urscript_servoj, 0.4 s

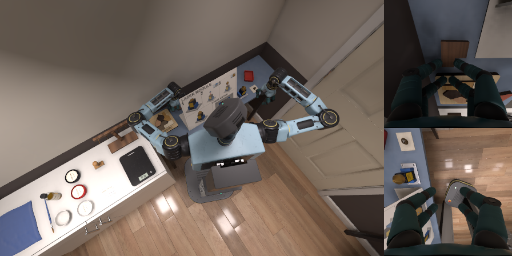R joints 55 96 -44 131 -81 96 16, 337 -353 204, 0 0 -100, -94 -35 0, 42, tips 19 -29 131, 19 29 131, -19 29 131, -19 -29 131. L joints 67 45 -81 99 -110 94 -106, 460 219 36, -5 15 -99, -93 -36 0, 19, tips 19 17 131, 19 -18 131, -19 -9 128, -19 9 128. Torso joints 679. Base. Camera -165 182 1206, 36 -6 -93, -17 -99 0
servoj([0.9588, 1.6689, -0.7703, 2.2789, -1.4064, 1.6765, 0.2832]) # right
rq_move(159) # right
set_thumb([0.019, -0.029, 0.131]) # right
set_index([0.019, 0.029, 0.131]) # right
set_middle([-0.019, 0.029, 0.131]) # right
set_ring([-0.019, -0.029, 0.131]) # right
servoj([1.1642, 0.7922, -1.4077, 1.7314, -1.9199, 1.6408, -1.8441]) # left
rq_move(212) # left
set_thumb([0.019, 0.017, 0.131]) # left
set_index([0.019, -0.018, 0.131]) # left
set_middle([-0.019, -0.009, 0.128]) # left
set_ring([-0.019, 0.009, 0.128]) # left
set_torso([0.679])
set_base([0.000, 0.000, 0.0000])

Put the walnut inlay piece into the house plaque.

set_index([0.019, 0.030, 0.131]) # right
servoj([1.1365, 0.9463, -1.2740, 1.9386, -1.7537, 1.7396, -1.0894]) # left
rq_move(246) # left
set_thumb([0.019, 0.012, 0.129]) # left
set_index([0.019, -0.008, 0.128]) # left
set_middle([-0.019, -0.010, 0.128]) # left
set_base([0.000, 0.000, -0.0005])
